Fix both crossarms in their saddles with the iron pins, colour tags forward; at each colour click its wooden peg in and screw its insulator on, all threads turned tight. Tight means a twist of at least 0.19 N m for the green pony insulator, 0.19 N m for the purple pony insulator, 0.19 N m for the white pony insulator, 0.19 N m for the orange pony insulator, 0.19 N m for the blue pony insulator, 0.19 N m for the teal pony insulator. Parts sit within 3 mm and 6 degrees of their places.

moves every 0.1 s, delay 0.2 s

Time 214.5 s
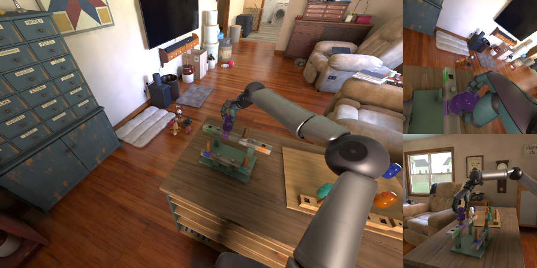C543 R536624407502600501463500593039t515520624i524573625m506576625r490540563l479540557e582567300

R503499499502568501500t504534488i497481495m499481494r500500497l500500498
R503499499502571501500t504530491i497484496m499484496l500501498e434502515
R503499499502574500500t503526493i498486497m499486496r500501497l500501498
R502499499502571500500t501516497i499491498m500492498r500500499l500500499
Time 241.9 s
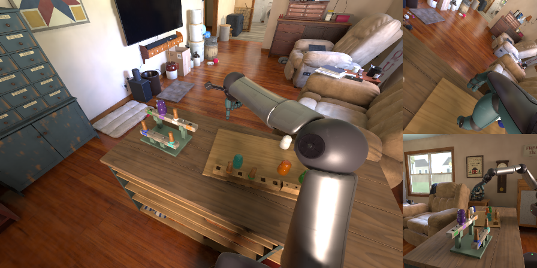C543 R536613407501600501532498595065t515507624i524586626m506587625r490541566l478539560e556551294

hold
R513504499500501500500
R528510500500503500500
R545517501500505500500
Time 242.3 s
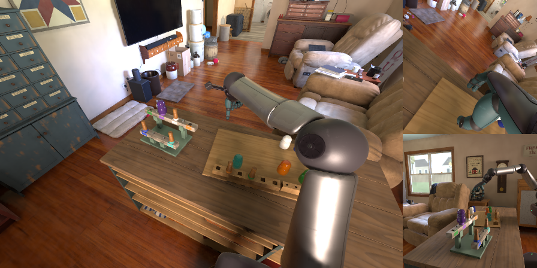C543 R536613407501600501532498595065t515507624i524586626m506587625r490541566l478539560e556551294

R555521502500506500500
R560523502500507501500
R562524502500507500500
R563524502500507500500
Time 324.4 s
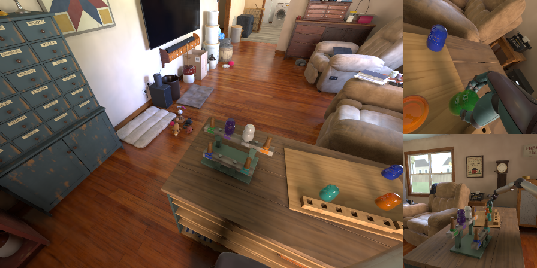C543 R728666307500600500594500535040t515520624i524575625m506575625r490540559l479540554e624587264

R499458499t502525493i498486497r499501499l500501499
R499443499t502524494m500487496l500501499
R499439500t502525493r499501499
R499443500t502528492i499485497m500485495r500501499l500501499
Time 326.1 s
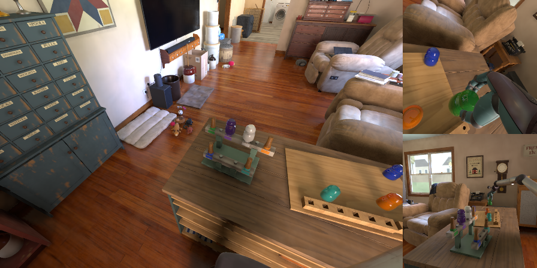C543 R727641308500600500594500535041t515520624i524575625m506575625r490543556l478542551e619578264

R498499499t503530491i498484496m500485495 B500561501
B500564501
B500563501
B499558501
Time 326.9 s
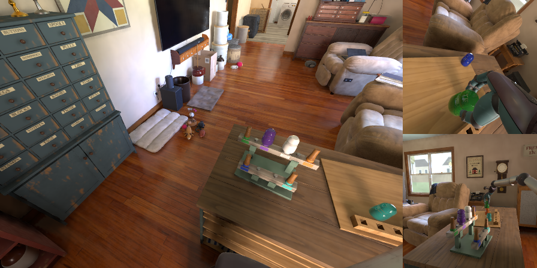C543 R728640307500600500594500535041t515519624i524575625m506575625r490543556l478542551e621578263

hold
hold
hold
hold
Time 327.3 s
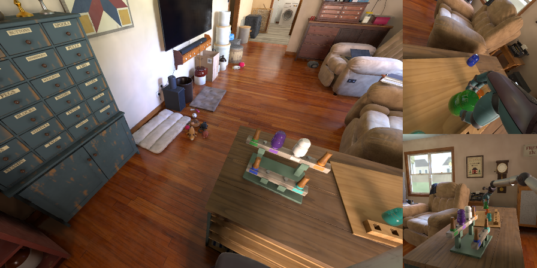C543 R728640307500600500594500535041t515519624i524575625m506575625r490543556l478542551e621578263

hold
R489486504500497500500
R479475510500493500500
R463467518500487500500
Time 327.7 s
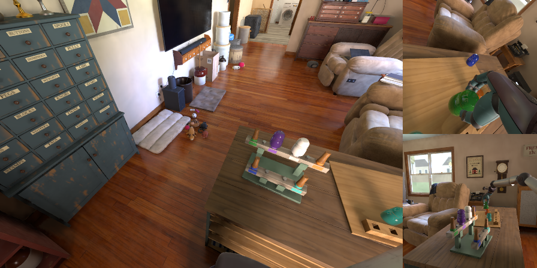C543 R728641307500600500594500535041t515519624i524575625m506575625r490543556l478542551e620578263

R451466525500482500500
R443470530500479500500
R439473532500477500500
R437476532500476500500
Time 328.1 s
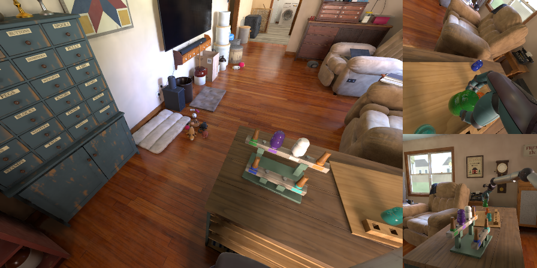C543 R718632312500600500589500546041t515519624i524575625m506575625r490543556l478542551e615569261

R437478532500476500500
R437479532500476500500
R437480532500477501500
R436480533500476501500
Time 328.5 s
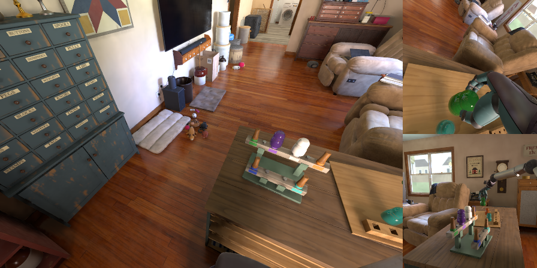C543 R699625323501600500574500567041t515519624i524575625m506575625r490543556l478542551e605557258

R436480533501476501500
R436481533501476500500
R437481532500477500500
R437481532500477500500
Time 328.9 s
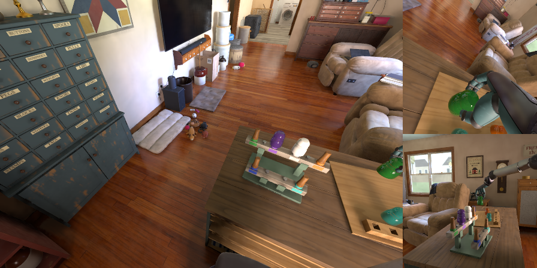C543 R679619335500600500553500585041t515519624i524575625m506575625r490543556l478542551e599550255

R437481532500476501500
R437481532500476501500
R437481532500476501500
R437480533500476500500e496499506
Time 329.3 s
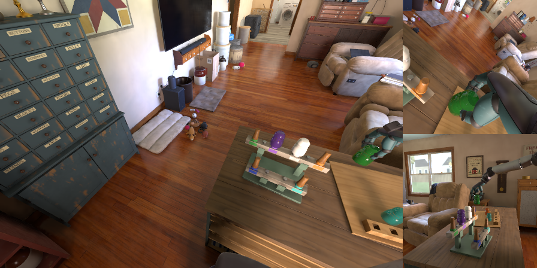C543 R658613346500600500529500596041t515519624i524575625m506575625r490543556l478542551e594546254

R437481533500477500500
R437481532501477500500
R437481532500477501500t504531491
R437481532500476501500
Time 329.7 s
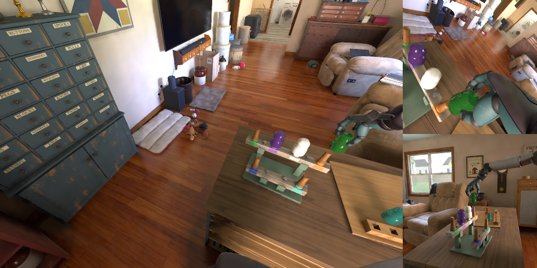C543 R638607357500600500502500600041t515519624i524575625m506575625r490543556l478542551e592545256

R438481532500476500500
R438481532500476500500
R437482532501476500500
R437484532500476501500
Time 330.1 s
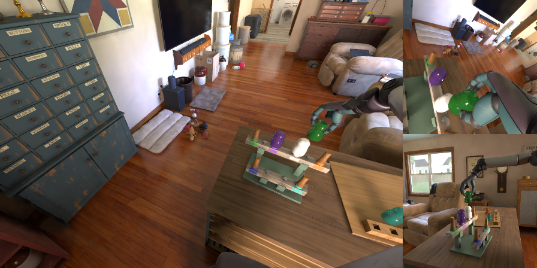C543 R618601368500600500475500597041t516519624i524575625m506575625r490543556l478542551e591547262

R436487532500476501500
R436493532500476501500
R437500533501477500500
R441514531501478500500
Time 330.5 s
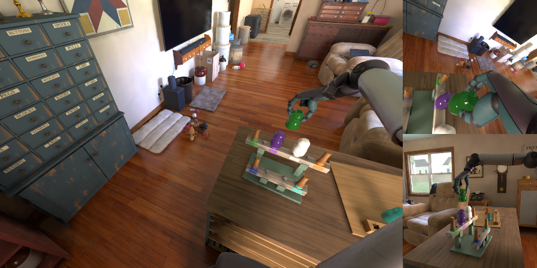C543 R597596379500600500450500586041t516519624i524575625m506575625r490543556l478542551e590550273

R447526527501480500500
R461537519500485500500
R476540511500491500500
R489530504
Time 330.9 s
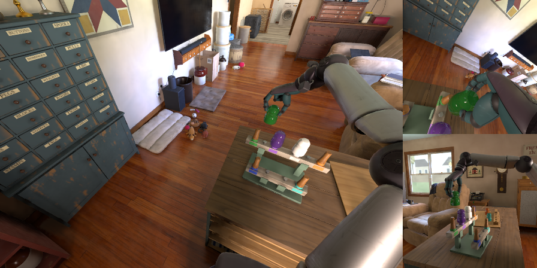C543 R578599390500600500429500571041t516519624i524575625m506575625r490543556l478542551e588557286

hold
hold
hold
hold
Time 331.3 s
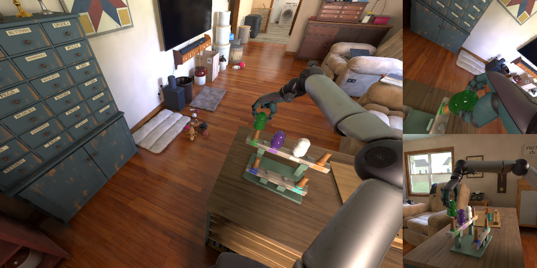C543 R571610393500600499424500565041t516519624i524575625m506575625r490543556l478542551e588561290

hold
hold
R502498497t502531491
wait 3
R500500499
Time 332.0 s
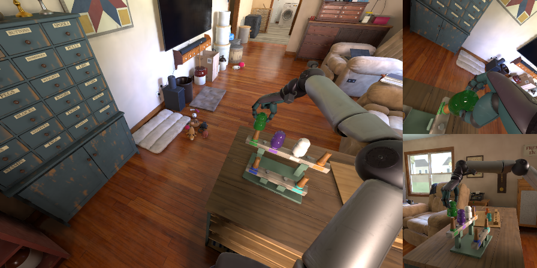C543 R572611393500600500424500565041t516519624i524575625m506575625r490543556l478542551e588561290

R500504499
R500510499
R500513498500500499500
R500515498
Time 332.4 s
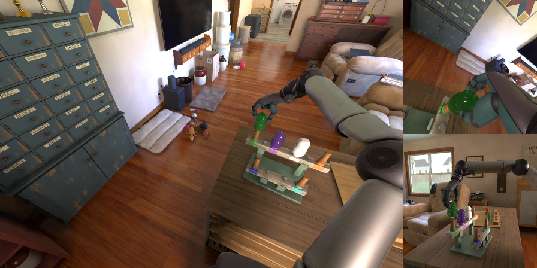C543 R572611393500600500424500565041t515519624i524575625m506575625r490543556l478542551e589561290

R500515498
R500515499
R500514499
R500513499
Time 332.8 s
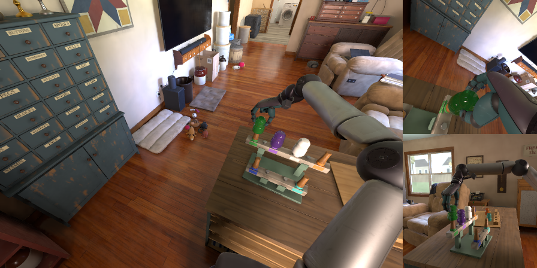C543 R572617393501600500424501565041t515520624i524575625m506575625r490543556l478542551e589561290

R500511498
R501509498
R501506498
hold
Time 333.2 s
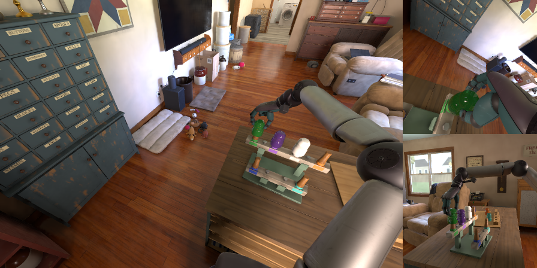C543 R571621393501600500424501565041t515520624i524575625m506575625r490543556l478542551e590562290

hold
R500498499
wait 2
R500498499500515500500
R500498499500531500500
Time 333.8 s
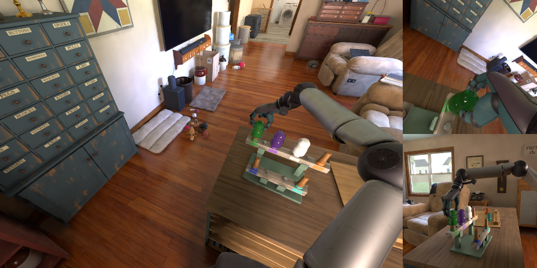C543 R572623393501600500424501565041t515519624i524575625m506575625r490543556l478542551e591562290

R500499498500549499500t502530491i498484497m500486496
R499500498501559499500
R500500498501563499500
R500500498501562499500t504529492i498485497
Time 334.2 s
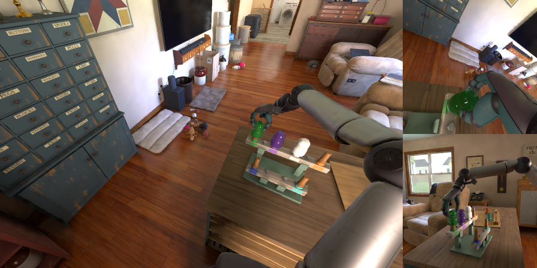C543 R571623393501600499444501583041t514519624i524575625m506575625r490543556l478542551e586556286

R501500498501560500500
R501499498501559499500t505528492
R501499498501560499500e437500513
R501499498501564498500
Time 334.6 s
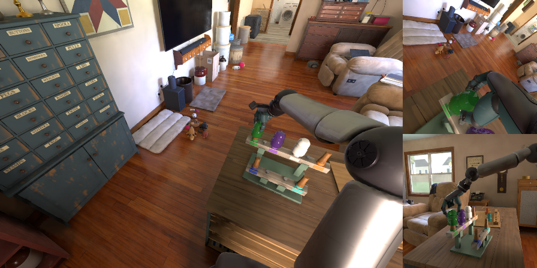C543 R572623393500600499511501599041t513520624i524575625m507575625r490543556l478542551e565544282

R501499499501568498500
R501499499500572498500
R500500499500573498500t503523494i498488497m500489497
R499500499500566498500t501509498i499495499m500496499
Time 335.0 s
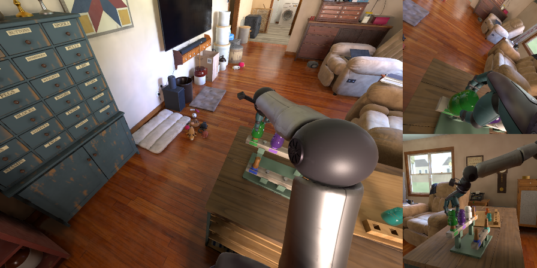C543 R572623393500600500573501569041t515519624i524575625m507575625r490543556l478542551e545545288

R499500498500555498500t500499500i500501500m500501500
R499499498500525499500t501498500i500503500m500503500
R499499497499492500500t501497500i500505500m500504500
R500499497499461500500
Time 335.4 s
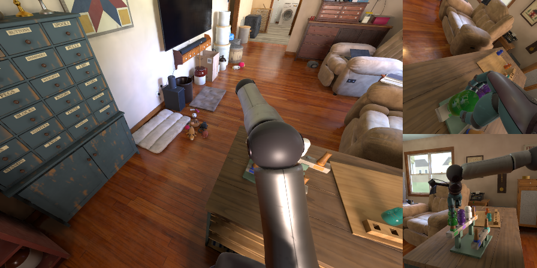C543 R572624393501600500600499500043t514518624i524575625m507576625r490543556l478542551e536559302

R500499497499442500500i500501500
R500500498499432500500t500498500i500499500m500499500r500499502l500499501
R499500498499428500500t500499500r500498506l501498505
R499499498500430500500r500498504l500498504
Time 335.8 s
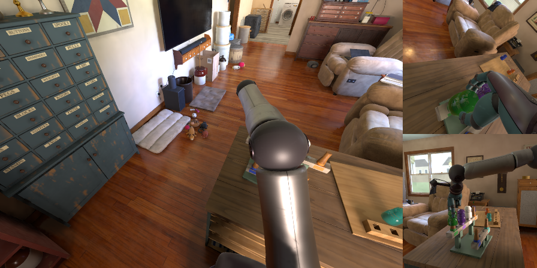C543 R572624393501600500597500525050t514515624i524580625m507580625r490543556l478542551e537553297

R499498498501435500500t501501500r500498507l501498506
R500498499501439500500
R500498499501440500500r500499504l501500504
R501498499500440501500r500500502e577516496
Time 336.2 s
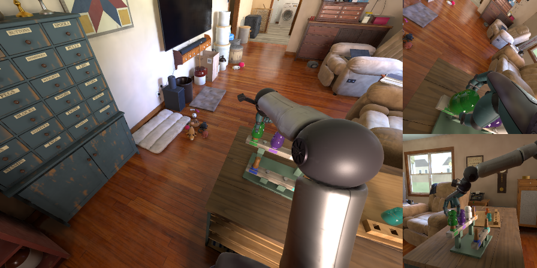C543 R572624393500600498551501586049t515514624i524579625m507579625r490541561l478540555e551544285

R501497499500437501500l500500501
R502496499501435502500t500503500i499497500r500500501
R502496499501437503500t500505500i499495500
R503496499501445503500
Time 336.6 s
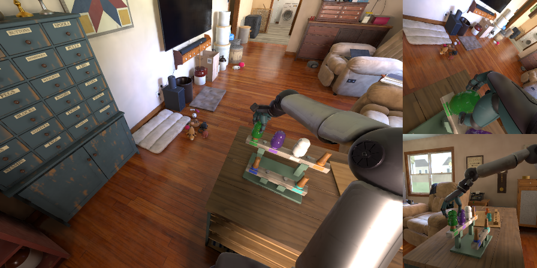C543 R571624393502600498486503599049t515515624i524579625m507579625r490540565l479539559e573547282

R503498499501472502500t499499500i500496500
R502499499501504501500t499499500i500496500
R500500498500535500500t500513498i500495499m499494498r500500499
R500500498500554500500t502531492i499487497m499486496r500500497l500500498
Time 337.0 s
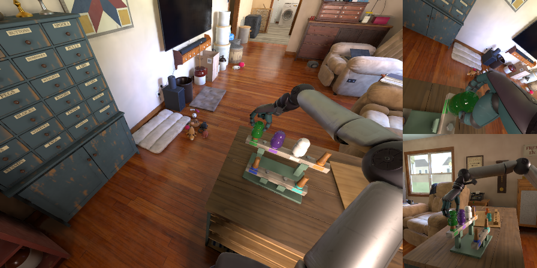C543 R571623393501600500431501573045t516516624i523575625m507578625r490540566l479539559e589560288

R500500498501562500500t505544484i497480494m499479493l501500497
R501500499501563500500t506543484i497478494r500500497
R501500499501561500500t506543483i497477493m500479493r500500497l501501497
R502499499501560499500t506541484r500500497
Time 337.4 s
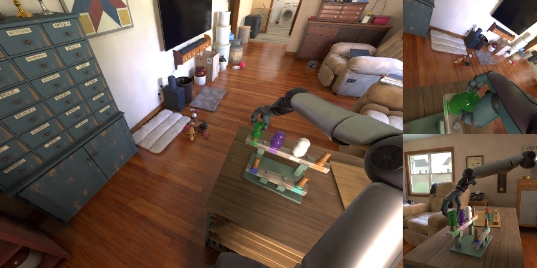C543 R571624393501600499473502596040t515520624i524573625m506576624r490540564l479539558e578549283

R501499499501559499500t505539485i498478494m500480494r500500497l500500498
R501499499501562498500t505536488i497480495m499482495r500501497l500500498
R501499499501567498500t504533490i497482496m499483496l500500498
R501499499501571498500t504530491i497483496m499485496r500501498l500501498
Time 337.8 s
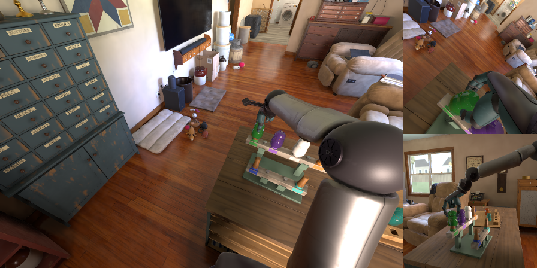C543 R572624393500600499540501592039t515520624i524573625m506576624r490540560l479540555e555543284

R501499498501573498500t502526493i498485497m500487497
R501499498501568498500t500512498i499493499m500494499e477547550
R500499498500559499500t499500500i500501500m500501500r500500501l500499501
R500499498500531499500t499498500i500503500m500503500
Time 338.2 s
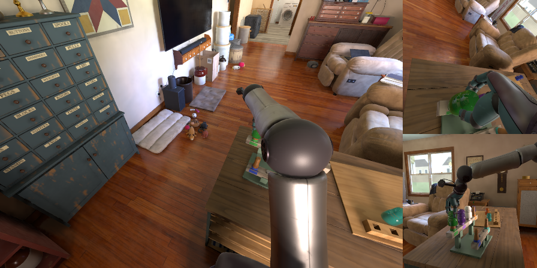C543 R572624393500600500592500538040t517520624i524574625m506575625r490541558l479540552e538551294

R500499497500498500500t500497500i500505500m500505500
R500499497499466500500t501497500
R500499497499445500500i500501500m500501500
R500499498499433500500m500497500
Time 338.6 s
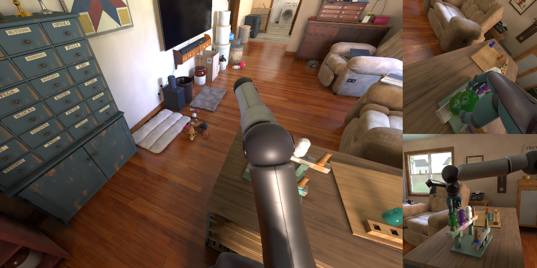C543 R572624393501600500600499494046t516517624i524577625m506579625r490541559l478540553e535561304

R499499498500428501500t500499500
R499499498500429501500t499499500m500498500r500500502l500500503
R499499498501433501500m501500500
R500498499501437500500t499500500l501499503
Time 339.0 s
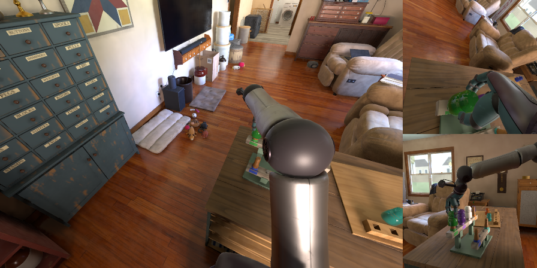C543 R572624393500600498582501557048t516515624i524578625m506578625r490541559l478540553e542548291

R500497499502440500500r500500502l501499502
R500497500501441501500l501500502
R500497500501438501500r500500502
R500496500501435502500t499501500i500499500m500499500r500500504l500500502
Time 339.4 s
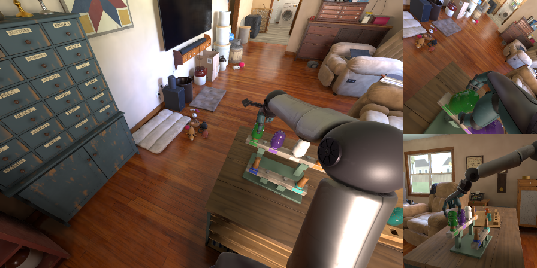C543 R572625393501600498523502597049t516514624i524578625m506578625r490541561l479539557e560544283

R502495499502436502500t499505500i500495500m500495500l500500502
R502495499502442503500
R502497498501456502500t500500501i500495500m500495500
R501498499501474502500t500502500i500499500m500499500
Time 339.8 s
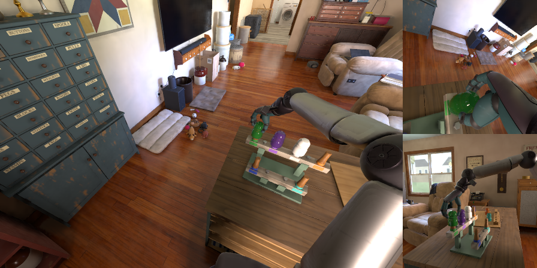C543 R571624393502600498454503589047t515515624i524577625m507577625r491541565l479539559e582553285

Rt501520496i499492498m500491497r500500499l500500498
Rt502538489i498484496m499484494r500500497
Rt503545483i498478494m499479492l501500497
Rt503543484i498479494r500500497l501501497
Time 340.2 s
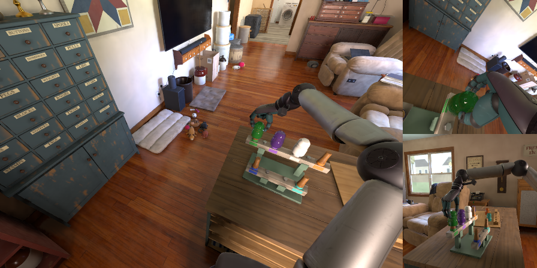C543 R572624393501600500424501565043t516516625i524574625m506574626r490541566l479539559e590562290

Rt502542484i498478494m500478492r499500497
R500498499t502539486i497479494m500480492l500500498
Rt501535489i497481496m499482494r500500497l500500498
R499497499t501530491i498484496m499484495l500500498
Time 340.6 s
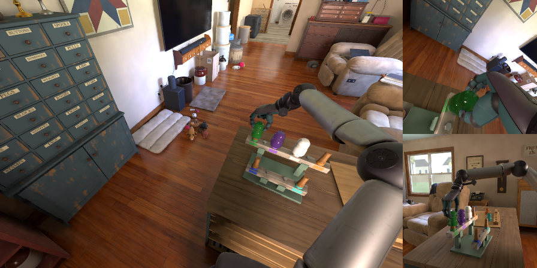C543 R572624393500600500424501565040t516519624i524573625m506574625r490541562l479540556e590562290

Rt500526493i498486497m499486496r500501497l500501498
Rt500523495i499488498m500488497l500501498
Rt500521496i498489498m500489497r500501498
Rt499514498i499493499m500492498r500501498l500501498
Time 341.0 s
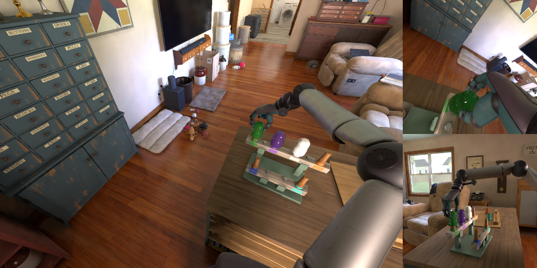C543 R572624393501600500424501565041t515518624i524573625m506574625r490541559l479540553e590562290

Ri499494499m500493498
R500498499500503500500t500516497i499493499r499501499l500501499
R500498499500516500500t500520496i499491498m500491497e496489490
R500498499500532500500t501525494i499489497m500489496
R500499499500549499500t502528493i499487497m500487496r500501500
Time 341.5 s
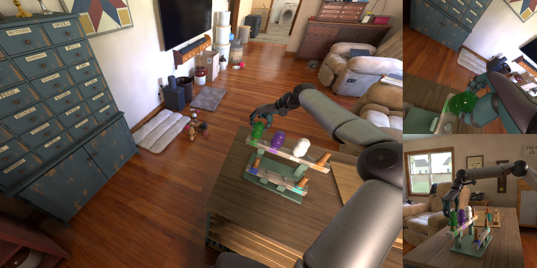C543 R571624393501600500424501565042t515517625i524573626m506574626r490542556l478541551e590562290

R500499499501560499500t503530492i498487497m500486495
R500499499501563499500t503531492i498486497m500485495
R501499498502562499500t504530492
R501499498501560500500m499485495
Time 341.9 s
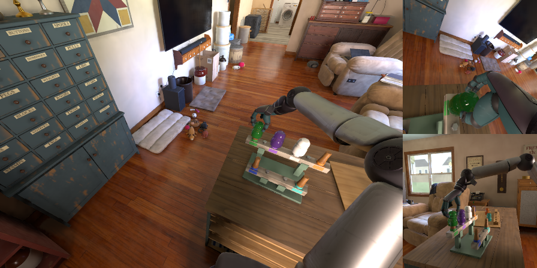C543 R571624393501600498461502592041t513518624i524572625m507574625r490543556l478542551e581552284

R501499498501559500500t505529492i498487497
R501499498501560499500
R501499498500564498500t505527493i498487497m500486496
R501499498500568498500
